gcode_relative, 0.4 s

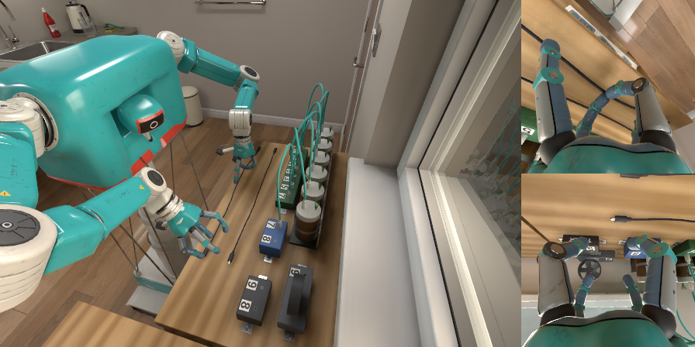R 382 -214 114, 61 4 -79, 51 74 43, 72, tips 0 -43 123, 43 0 123, 0 43 123, -43 0 123. L 328 175 30, 0 0 -100, -99 11 0, 0, tips 0 5 111, 80 0 120, 0 -7 111, -82 0 119. Base. Camera 628 -539 672, -24 72 -66, 96 29 -4

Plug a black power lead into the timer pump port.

T1 G91 G1 X0.0 Y0.0 Z0.0 A0.0 B0.0 C0.0 S72.6
